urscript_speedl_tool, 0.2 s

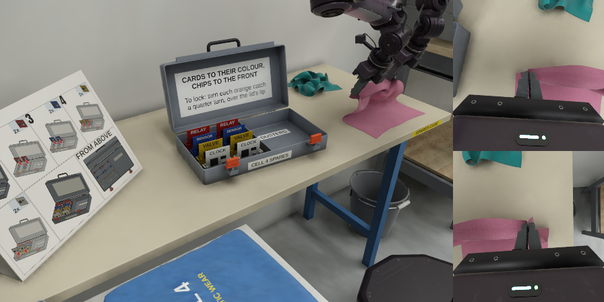R 565 528 1330, -25 91 34, 80 0 60, 3. L 415 532 1212, -26 89 36, 80 -1 59, 2. Base. Camera 638, 0 53 85, 100 0 0

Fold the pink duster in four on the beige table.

speedl(in_tool([-0.107, -0.005, -0.001, 0.00, 0.33, 0.00]), a=5) # right
rq_move(253) # right
speedl(in_tool([-0.101, -0.005, 0.002, 0.02, 0.29, 0.01]), a=5) # left
rq_move(255) # left
set_base([0.000, 0.000, 0.00])
